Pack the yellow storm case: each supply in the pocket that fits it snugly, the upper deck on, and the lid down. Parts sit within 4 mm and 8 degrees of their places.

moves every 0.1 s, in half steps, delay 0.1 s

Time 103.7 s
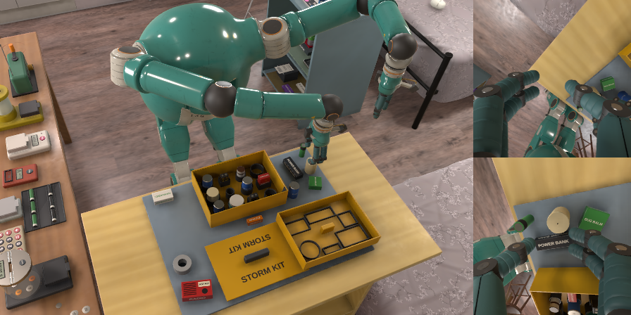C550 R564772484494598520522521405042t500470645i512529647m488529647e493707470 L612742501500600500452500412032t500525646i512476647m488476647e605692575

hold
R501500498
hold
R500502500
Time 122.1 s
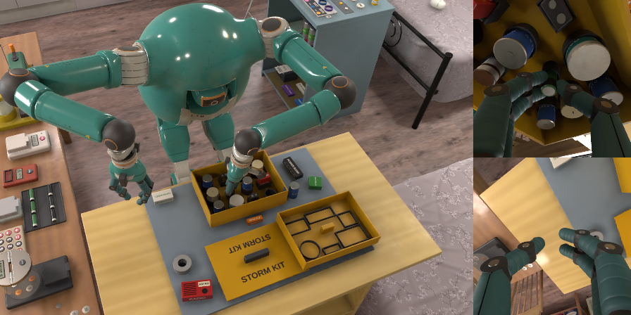C550 R435746419500600500600500491018t500482646i512517647m488517647e369688454 L498782454482598508468502405008t500512645i512487646m488487646e573711484

hold
hold
L502506501t500492497i500508497m500508497
L502500501t500499500i500501500m500501500
Lt500501500i500498500m500499500
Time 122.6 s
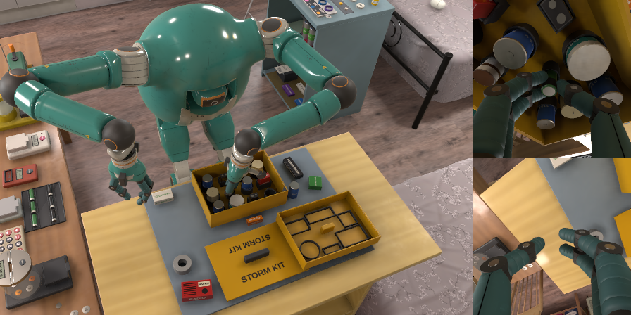C550 R435746419500600500600500491018t500482646i512517647m488517647e369688454 L498782454482598508468502405009t500513645i512487646m488486646e573711484

L502496501501498498500t500502500i500497500m500497500
L501478503496486494500t500503500i500496500m500496500
L507456503490474487500t500509500i500492500m500492500
L542450504488470487500t500512500i500489500m500490500
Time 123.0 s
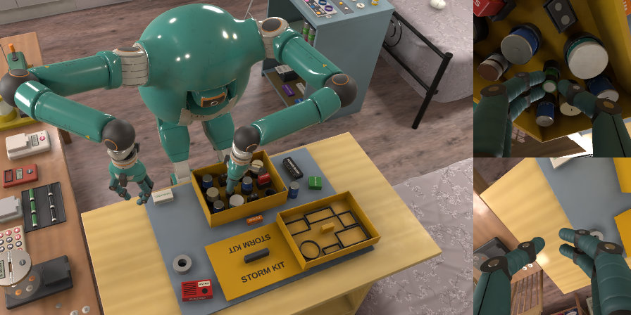C550 R435746419500600500600500491018t500482646i512517647m488517647e369688454 L498779454484599505475501403016t500516645i512483646m488483646e573709485

L578456506487468488500i500492500
L600466509487468488500
L606478511487470488500
L607486509485470489500e563476569
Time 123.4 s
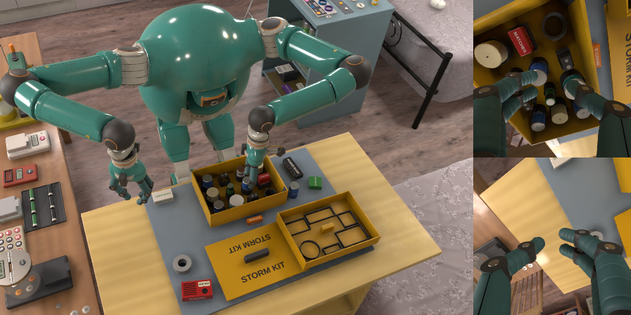C550 R435746419500600500600500491018t500482646i512517647m488517647e369688454 L519770456495599491501491400036t500527645i512474646m488474646e586698497

L607492509485470489500e559482572
L600498509484470491500e553488571
L591506509483470493500
L569512507483470493500
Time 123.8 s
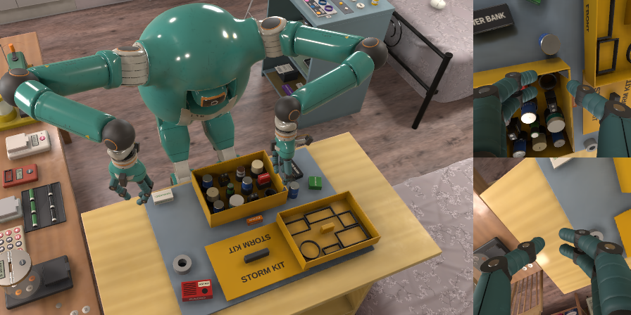C550 R435746419500600500600500491018t500482646i512517647m488517647e369687455 L539769457504598480521480404036t500527645i512474646m488474646e596696509

L545518506485472494500
L523512503489484495500
L507504499
hold
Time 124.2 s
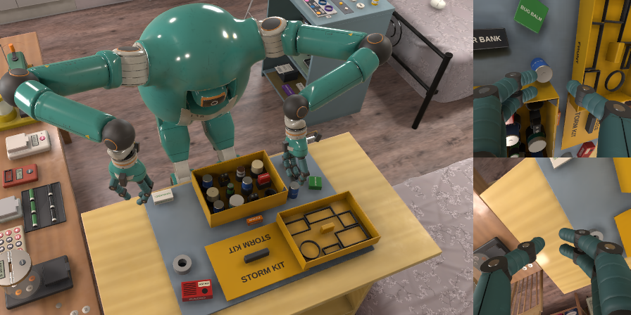C550 R435746419500600500600500491018t500482646i512517647m488517647e369687455 L548772458511595472535470411036t500527645i512474646m488474646e601697516

L498500499
L497504501
L497518501
L497536501
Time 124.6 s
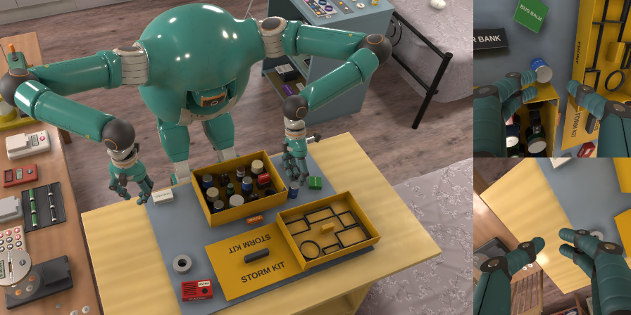C550 R435746419500600500600500491018t500482646i512517647m488517647e369687454 L547773458511595472534470411036t500527645i512474646m488474646e600698516

L499544502
L500544500
L500536500e496514490
L500526500
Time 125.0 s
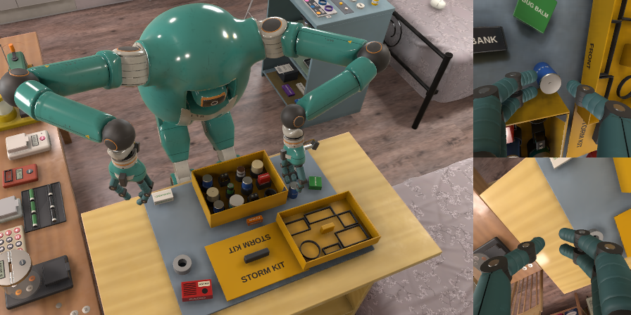C550 R435746419500600500600500491018t500482646i512517647m488517647e369687455 L547782458511595472534470411036t500527645i512474646m488474646e600703513

L500514500
hold
L500500500
hold
Lt500496500i500503500m500503500
Lt500495500i500504500m500504500
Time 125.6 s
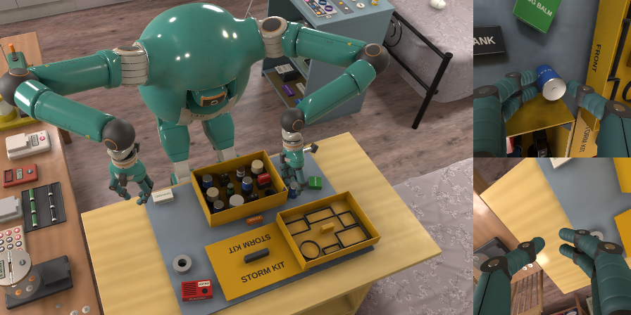C550 R435746419500600500600500491018t500482646i512517647m488517647e369687455 L547784458510595472534470411036t500527645i512474646m488474646e600704513

hold
Lt500495500i500504500m500504500
Lt500501500i500504500m500504500
hold
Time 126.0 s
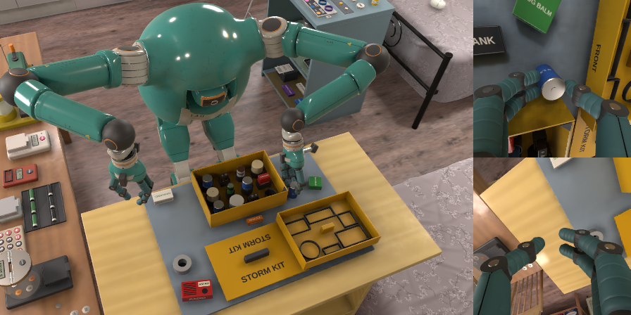C550 R435746419500600500600500491018t500482646i512517647m488517647e369687455 L547784458510595472534470411028t500524646i512479646m488479646e600704513

Li500499500m500504500
Lt500492498i500502499m500502499
Lt500486496i500508498m500507498
Li500508498
Li500508498m500508498
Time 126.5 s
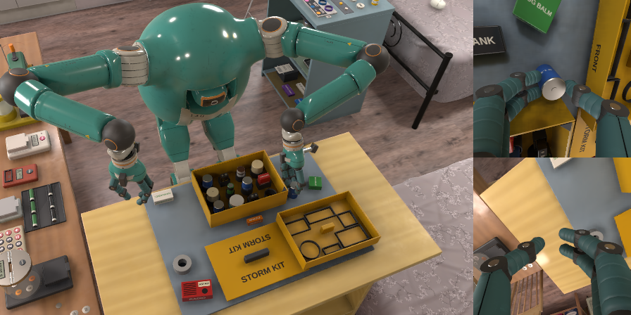C550 R435746419500600500600500491018t500482646i512517647m488517647e369687455 L547784458510595472534470411024t500521645i512479646m488480646e600704513

L500500500i500509497m500509497
L500496500t500489497
L500480500i500510497m500509497
L500462500500496500500t500488496m500510497
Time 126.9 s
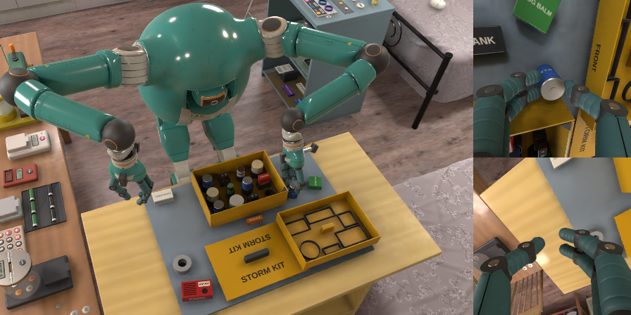C550 R435746419500600500600500491018t500482646i512517647m488517647e369687455 L547784458510595472534470411024t500521645i512479646m488480646e600703513

L498446499502486501500t500487495i500512496m500512496
L498438499503474503500t500486495
L499434497501468503500i500513496e487466495
L496434498502468501500t500486495m500513496e484462491
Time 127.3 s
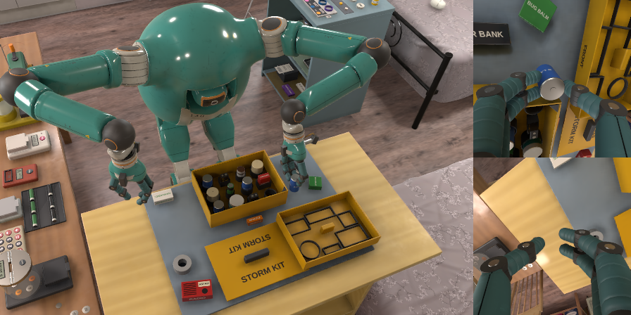C550 R435746419500600500600500491018t500482646i512517647m488517647e369687455 L547773458512596474544471415023t500520645i512479646m488480646e600699514

L484438496502468501500e476466479
L469446492502468501500e469474466
L455460488502466501500e459478453
L445478486501468498500e450484443
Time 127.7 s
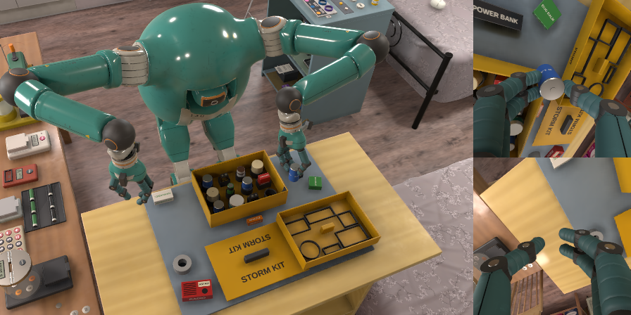C550 R435746419500600500600500491018t500482646i512517647m488517647e369687455 L544760457518596479564473428023t500520645i512480646m488480646e595691510

L443502485501468498500e449498440
L450526486500468500500e451506445
L463546491498468499500
L476556495499468497500
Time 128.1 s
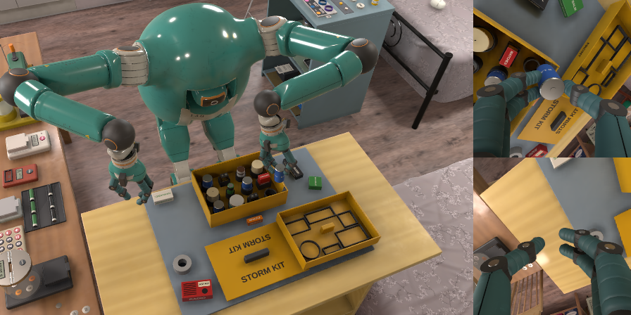C550 R435746419500600500600500491018t500482646i512517647m488517647e369687455 L532760454523596485580473446023t500520645i512480646m488480646e584690497

L488556497499468497500
L494546498497470497500
L498526499498482499500
hold
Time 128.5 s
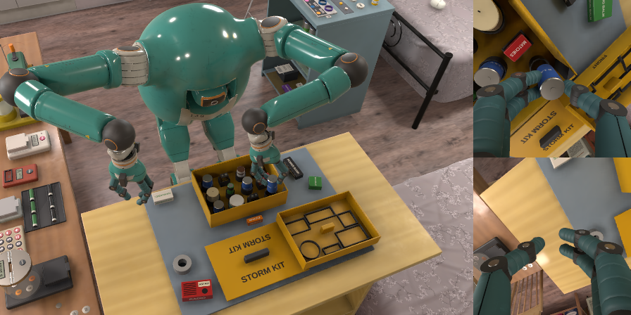C550 R435746419500600500600500491018t500482646i512517647m488517647e369687454 L529773453528595491590470468023t500520645i512480646m488480646e578697490

hold
L500498500500500500500
L500500500
L500508500500500504500
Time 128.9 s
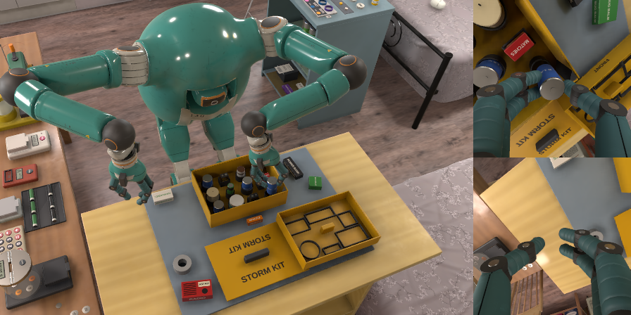C550 R435746419500600500600500491018t500482646i512517647m488517647e369687455 L529773453528596491591471470023t500520645i512480646m488480646e578697490

L502516501503500510500
L502518501503500510500
L500518500
L497520501
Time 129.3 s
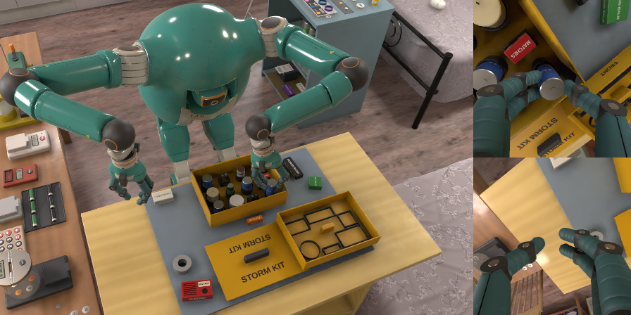C550 R435746419500600500600500491018t500482646i512517647m488517647e369687455 L529777453523597492592476469023t500520645i512480646m488480646e580699491

L497520501
L500520500
L500520500
L500520500
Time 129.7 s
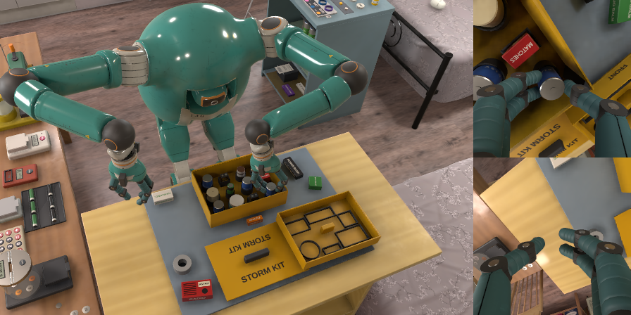C550 R435746419500600500600500491018t500482646i512517647m488517647e369687455 L529781453523597492592476469023t500520645i512480646m488480646e580702490

L500516500
L500510500
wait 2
Rt500492500i500508500m500508500 L502504501t500493498i500506498m500506498
Rt500484500i500516500m500516500 L502500501t500499500i500500501m500500501
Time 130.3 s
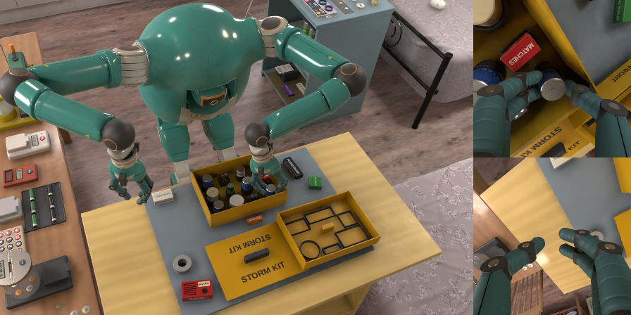C550 R435746419500600500600500491018t500482646i512517647m488517647e369687455 L529783453523597492592476469023t500521645i512480646m488481646e580704490

Rt500484500i500517500m500517500 L499500502t500501500i500498500m500498500
R504500500 L497496501500502500500t500502500i500497500m500497500
R523504503500494500500 L497478501504514502500t500503499
R545512507500490500500 L503454497509526504500m500498500e510472513
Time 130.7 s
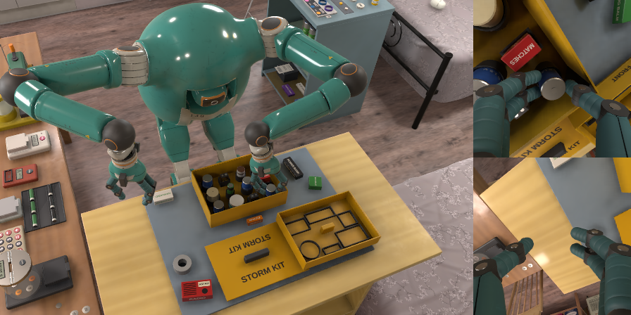C550 R436746419500600500600500491051t500465646i512534647m488534647e371687453 L528782454522597492591476467028t500524646i512478646m488479646e580703490

R571518512500488500500 L522442483510532506500e519466523
R589522515500488500500 L543442468510532508500t500501500i500499500m500498500e526470530
R595524515500488500500 L561458456508532507500i500499500m500498500
R596524513500488500500 L569476448508532506500t500501501i500499500
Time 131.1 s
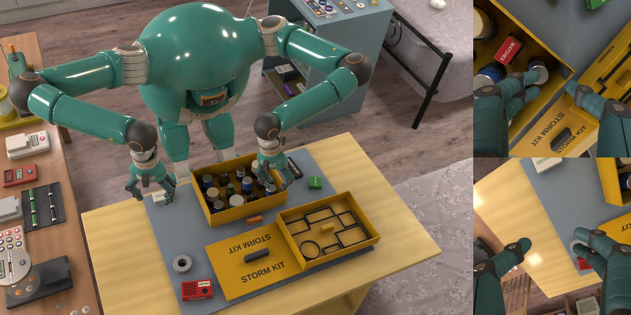C550 R452751422499600500600501500053t500465646i512535647m488535647e384684444 L535770448516599494582484445031t500525645i512477646m488477646e585697496

R594524513501486498500 L572490445508532506500i500499500
R593524515501486498500e585496468 L575498444508532507500
R593526515500488500500e589498472 L574504446505532509500
R595526515500488500500e592504475 L574510446503532508500
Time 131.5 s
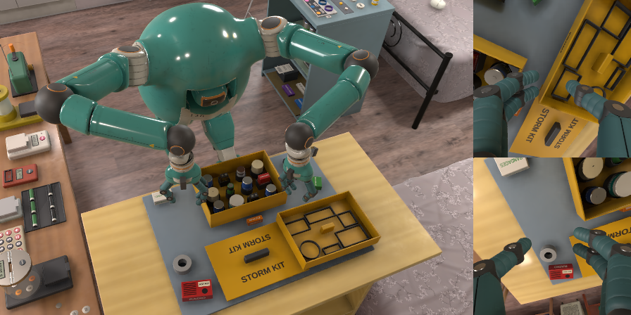C550 R473756425499600500599501510053t500465646i512535647m488535647e404684436 L551768436509600497567492426033t500526646i512476646m488476647e588700498

R593526515501488498500e590510481 L572516445504532506500
R593526515499488497500e592512486 L567522447504534506500
R593528515498488499500e593518490 L551524460503534508500
R592530514500488500500e593522495 L535524473501530507500
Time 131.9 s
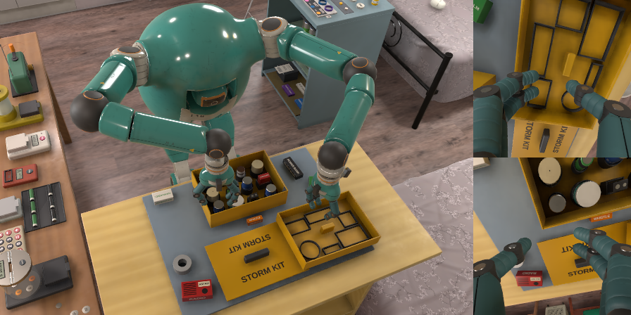C550 R494762428499600500598501519053t500465646i512535647m488535647e425687433 L566772424503600499548498412033t500526646i512475646m488476647e587706495

R589534515500486500500e591526500 L518518488500518504500
R583532513501486498500e582526506
R563532511501488498500 L500500500500502500500
R543526507499490497500
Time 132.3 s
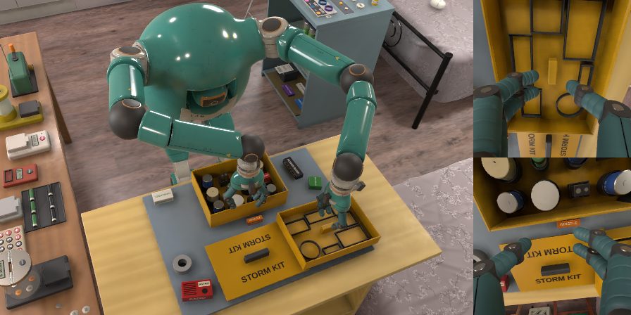C550 R511768431499600501596501528053t500465646i512535647m488535647e440691433 L569775422500600500538500407033t500526646i512475646m488476647e586708495

R521516502498494499500
hold
hold
hold
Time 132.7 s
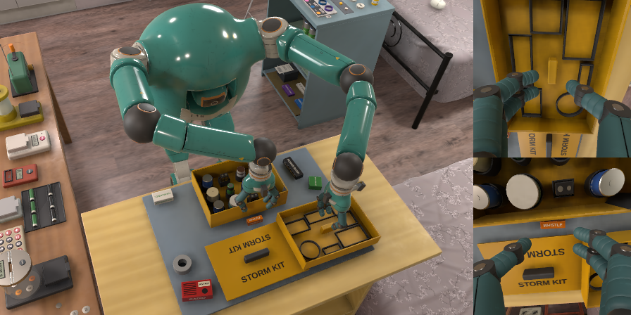C550 R517772431499600500594501533053t500465646i512535647m488535647e445694434 L569775422500600500537500407033t500526646i512475646m488476647e586708495

R500514500501498498500
R500532500
R500540500
R499542502
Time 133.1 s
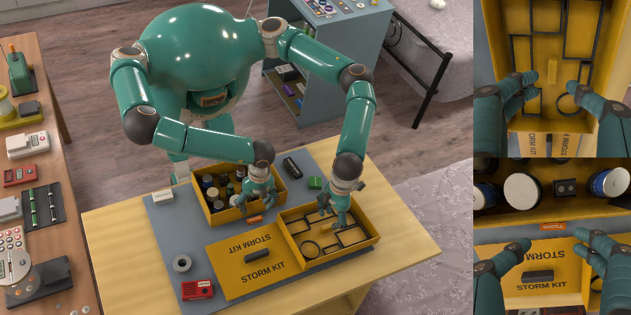C550 R517775431500600500594500534053t500465646i512535647m488535647e445696434 L569775422500600500537500407033t500526646i512475646m488476647e586708495

R500548500
R500550500e507522499
R498544499e509520499
R500534500e503518499
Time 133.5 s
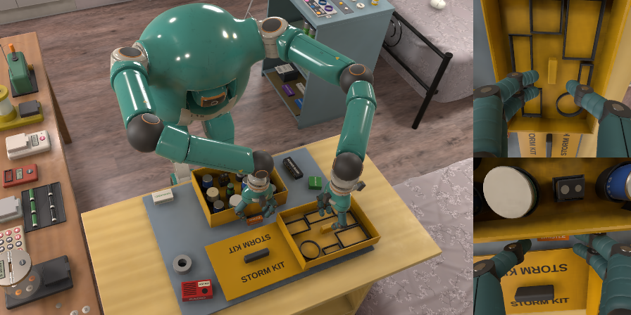C550 R517786431500600501594500534053t500465646i512535647m488535647e447702433 L569775422500600500537500407033t500526646i512475646m488476647e586708495

R500520500e503512499
Re500502500
hold
hold
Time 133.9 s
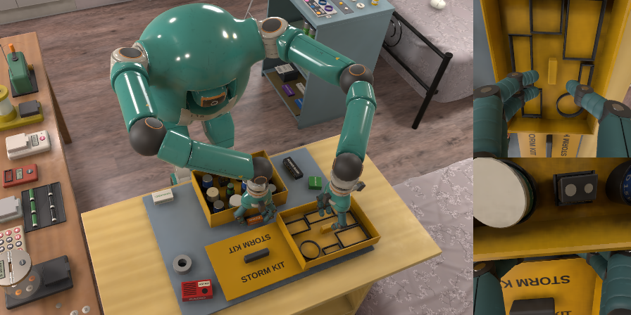C550 R517791432500600501594500534053t500465646i512535647m488535647e448704433 L569775422500600500537500407033t500526646i512475646m488476647e586708495

Rt500505500i500496500m500495500
Ri500495500
Rt500506500i500495500m500494500
Rt500506500i500494500m500494500
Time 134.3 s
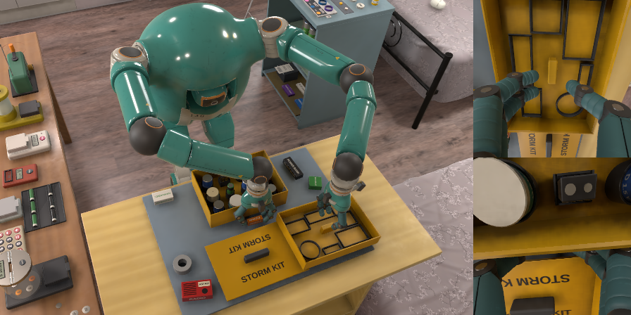C550 R517791431500600500594500534046t500468646i512532647m488531647e448704433 L569775422500600500537500407033t500526646i512475646m488476647e586708495

Rt500501500i500494500m500499500
Rt500503499i500498499m500497499
Rt500508498i500496499m500494498
Rt500513497i500493498m500491498
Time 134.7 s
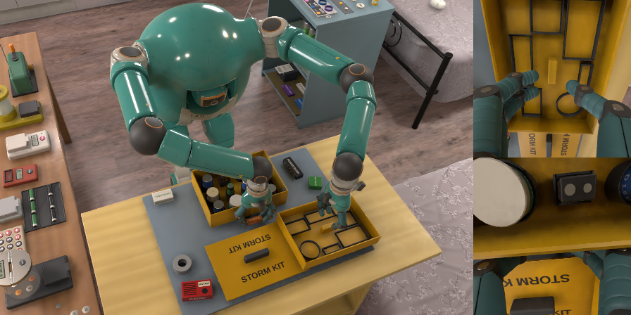C550 R517790431500600500594500534044t500469646i512529647m488530647e448704433 L569775422500600500537500407033t500526646i512475646m488476647e586708495

Rt500513497i500492498m500490498
R500498500i500491498
R500494500
R500480500
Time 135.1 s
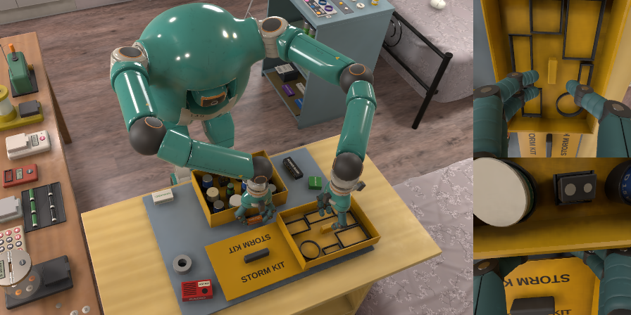C550 R517790431500600500594500534042t500470646i512529647m488530647e448704433 L569775422500600500537500407033t500526646i512475646m488476647e586708495

R500462500
R500434500
R496412500e487450505
R476412496e464446503
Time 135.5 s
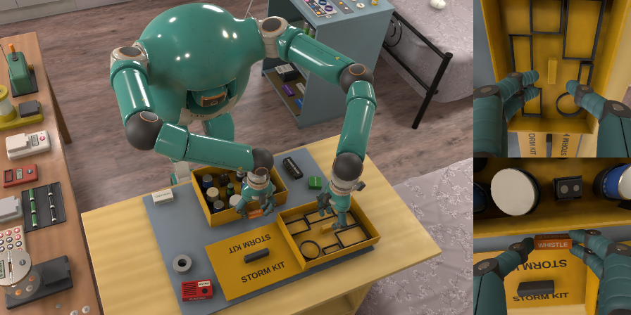C550 R517779431500600500594500534042t500470646i512529647m488530647e446700433 L569775422500600500537500407033t500526646i512475646m488476647e586708495

R450424490e442454498
R427440483e422462496
R413454481e413472497
R406460481e409476501
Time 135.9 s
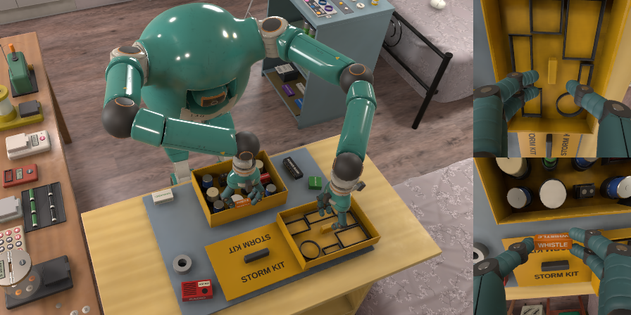C550 R502762428500600500594500534042t500470646i512529647m488530647e429688433 L569775422500600500537500407033t500526646i512475646m488476647e586708495

R404466480e406480507
R403468479
R403470479 L500500500
R401472479
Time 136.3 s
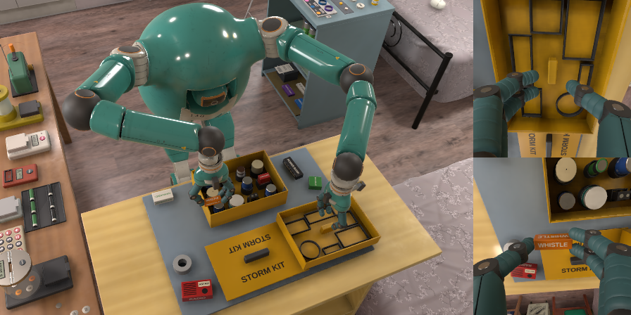C550 R483756425500600500594500534042t500470646i512529647m488530647e412685434 L569775422500600500537500407033t500526646i512475646m488476647e586708495

R401476479
R404480480e420496532
R411486481
R433496485
